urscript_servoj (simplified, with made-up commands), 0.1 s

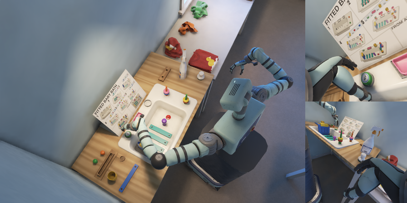R joints -31 64 49 116 147 -100 11, 267 -427 210, -21 38 -90, 87 50 0, 56, tips 13 5 105, 18 73 105, 4 73 106. L joints 77 88 -77 97 82 -74 97, 557 458 182, 0 0 -100, -80 -61 0, 74, tips 13 4 105, 18 -83 106, 4 -83 106. Torso joints 231. Base. Camera -5 644 1597, 37 -29 -88, -72 -69 -8
right: servoj([-0.5340, 1.1205, 0.8587, 2.0197, 2.5712, -1.7441, 0.1989])
right: rq_move(78)
right: set_thumb([0.013, 0.005, 0.105])
right: set_index([0.018, 0.073, 0.105])
right: set_middle([0.004, 0.073, 0.106])
left: servoj([1.3438, 1.5290, -1.3419, 1.6869, 1.4248, -1.2982, 1.6906])
left: rq_move(19)
left: set_thumb([0.013, 0.004, 0.105])
left: set_index([0.018, -0.083, 0.106])
left: set_middle([0.004, -0.083, 0.106])
set_torso([0.231])
set_base([0.000, 0.000, 0.0000])

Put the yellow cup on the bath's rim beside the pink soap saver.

right: rq_move(77)
right: set_thumb([0.013, 0.005, 0.104])
left: servoj([1.3187, 1.6082, -1.3423, 1.6665, 1.4566, -1.3207, 1.7420])
left: rq_move(20)
left: set_middle([0.004, -0.083, 0.105])
set_base([0.000, 0.000, -0.0002])
